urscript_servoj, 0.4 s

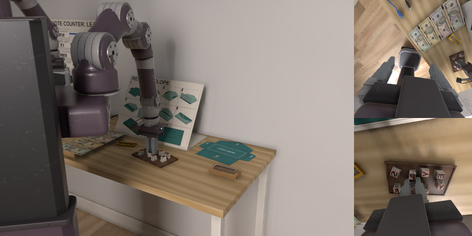R joints 26 59 41 66 0 13 12, 407 -360 26, 1 0 -100, -62 -79 0, 16. L joints -23 43 3 89 0 44 23, 487 10 290, 0 0 -100, 0 -100 0, 94. Torso joints 824. Base. Camera -897 -263 614, 94 -15 -32, -16 -99 -1
servoj([0.4576, 1.0344, 0.7147, 1.1590, 0.0022, 0.2222, 0.2081]) # right
rq_move(212) # right
servoj([-0.3971, 0.7592, 0.0587, 1.5580, -0.0009, 0.7661, 0.3977]) # left
rq_move(0) # left
set_torso([0.824])
set_base([0.000, 0.000, 0.0000])

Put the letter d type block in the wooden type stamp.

servoj([0.4890, 0.9000, 0.7377, 1.2610, 0.0037, 0.2293, 0.2367]) # right
rq_move(255) # right
servoj([-0.3976, 0.7574, 0.0591, 1.5601, -0.0011, 0.7650, 0.3983]) # left
set_base([0.000, 0.000, -0.0001])
